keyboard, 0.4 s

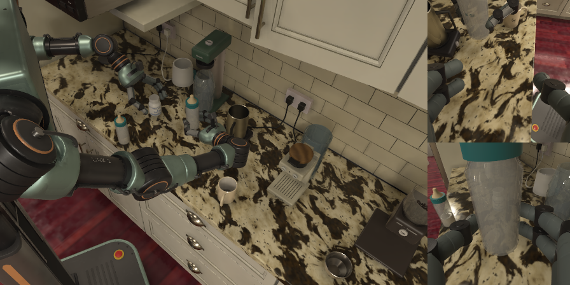R -24 825 818, -57 24 79, 81 0 59, 37, tips 0 -27 145, 12 27 147, -12 26 146. L -160 788 857, 65 64 -41, -55 2 -84, 76, tips 0 47 145, 12 -46 146, -12 -46 146. Camera 1830, 4 75 66, 100 -5 0

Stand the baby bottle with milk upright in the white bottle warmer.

R> x15 L> a79 f36 w35 k2 e14 j3
